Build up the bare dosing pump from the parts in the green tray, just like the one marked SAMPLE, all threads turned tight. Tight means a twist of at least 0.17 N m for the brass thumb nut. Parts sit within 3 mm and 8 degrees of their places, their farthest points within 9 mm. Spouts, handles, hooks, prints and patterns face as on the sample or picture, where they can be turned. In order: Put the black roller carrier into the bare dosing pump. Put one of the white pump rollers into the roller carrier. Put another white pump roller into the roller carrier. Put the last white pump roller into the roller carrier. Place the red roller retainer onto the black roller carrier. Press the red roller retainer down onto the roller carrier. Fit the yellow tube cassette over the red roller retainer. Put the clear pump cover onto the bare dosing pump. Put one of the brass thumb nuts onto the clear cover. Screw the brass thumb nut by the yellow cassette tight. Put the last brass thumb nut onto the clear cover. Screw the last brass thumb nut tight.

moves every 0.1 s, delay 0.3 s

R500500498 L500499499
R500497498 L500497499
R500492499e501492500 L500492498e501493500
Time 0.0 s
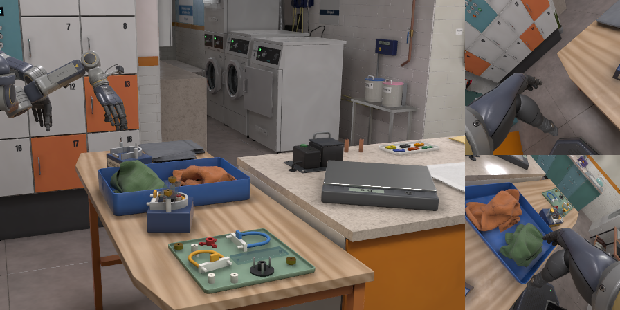C515 R398615778501600510566507426096t515488623i521606624m504606625r487607622l472604602e311595771 L322629830507600496525495403096t515512623i521394624m504394625r487393622l472396602e262561847

R500485499e501484500 L500485498e501485500
R500478498e501479500 L500478498e500480500
R499474498e502477501 L499473498e499478500
R500474498e502477501 L499474499e499477500
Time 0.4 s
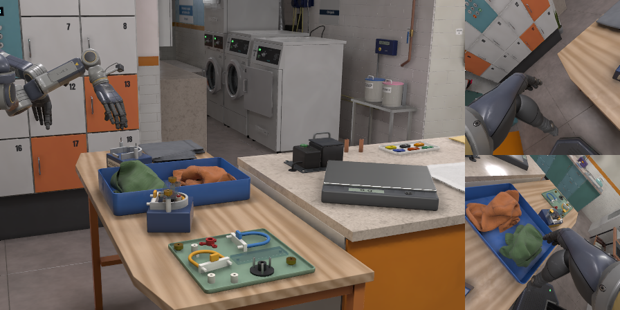C515 R398612778501600510566507426096t515488623i521606624m504606625r487607622l472604602e312594771 L322627830507600496525494403096t515512623i521394624m504394625r487393622l472396602e262560847

R500478499e502479500 L500478499e501479500
R500479499e502479500 L500479499e501480500
R500478498e501478500 L500478498e501479500
R500478498e501478500 L500478498e501479500
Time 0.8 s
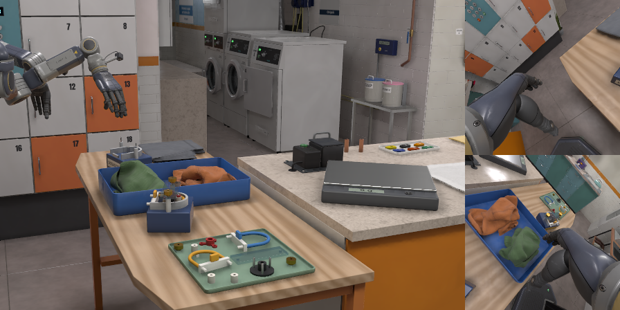C515 R398603778501600510566507426096t515488623i521606624m504606625r487607622l472604602e312584771 L322617830507600496525494403096t515512623i521394624m504394625r487393622l472396602e262550847

R499478498e501478500 L500477498e501478500
R499478498e501478500 L500478499e501478500
R500481499e501479500 L500481499e501480500
R500488499e500485500 L500488498e502485500
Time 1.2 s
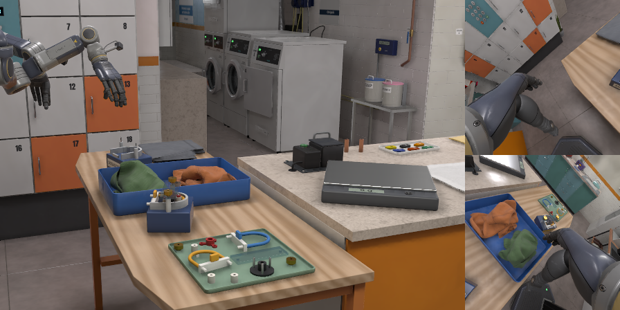C515 R398592778501600510566507426096t515488623i521606624m504606625r487607622l472604602e312574771 L322607830507600496525494403096t515512623i521394624m504394625r487393622l472396602e262540847

L500495498
R500499498
hold
hold
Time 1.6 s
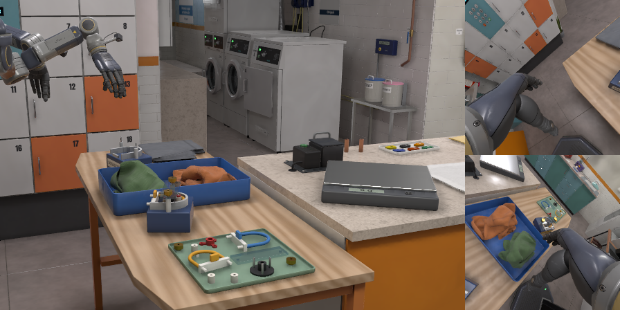C515 R398586778501600510566507426096t515488623i521606624m504606625r487607622l472604602e311566771 L322600830507600496525494403096t515512623i521394624m504394625r487393622l472396602e262532847

hold
hold
B503497497
B507491491
B512484485
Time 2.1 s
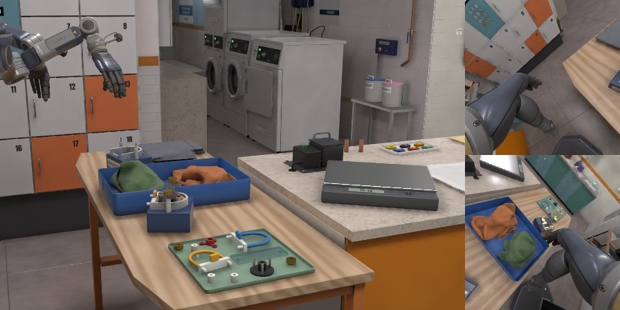C515 R398586778501600510566507426096t515488623i521606624m504606625r487607622l472604602e311566771 L322600830507600496525494403096t515512623i521394624m504394625r487393622l472396602e262531847

B516478479
B521472473
B524467468
B528462463
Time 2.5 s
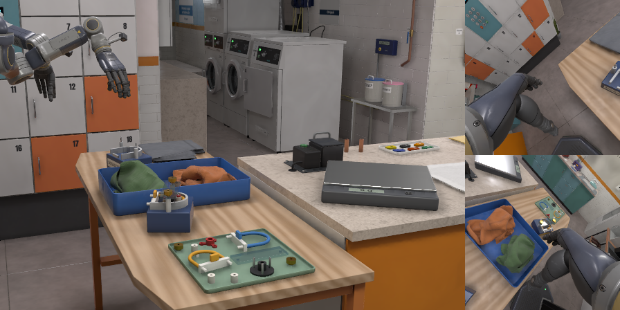C515 R405585774501600509564506424096t515488623i521606624m504606625r487607622l472604602e317566769 L330600828507600496522494403096t515512623i521394624m504394625r487393622l472396602e270532846

B531458459
B533454455
B535450452
B538447449
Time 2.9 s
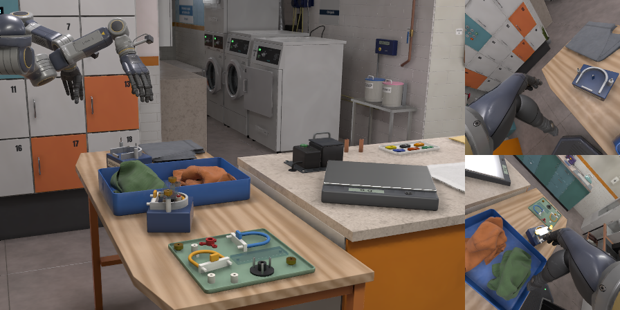C515 R429586756502600509556507417096t515488623i521606624m504606625r487607622l472604602e339566761 L360600817506600495512494401096t515512623i521394624m504394625r487393622l472396602e299532842

B539445447
B540443445
B541442445
B541442445
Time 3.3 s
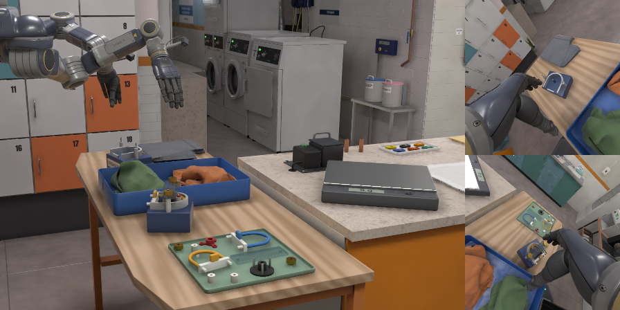C515 R459586726503600509543507410096t515488623i521606624m504606625r487607622l472604602e369566746 L400600797505600494497494400096t515512623i521394624m504394625r487393622l472396602e342531832

B540443445
B540444446
B539446448
B537448450
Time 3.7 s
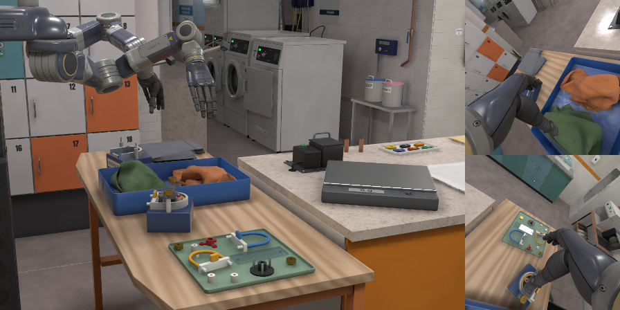C515 R487586688505600508527507404096t515488623i521606624m504606625r487607622l472604602e402566722 L441600767504600493480494402096t515512623i521394624m504394625r487393622l472396602e389531812

B534451453
B532455457
B529460461
B526465465
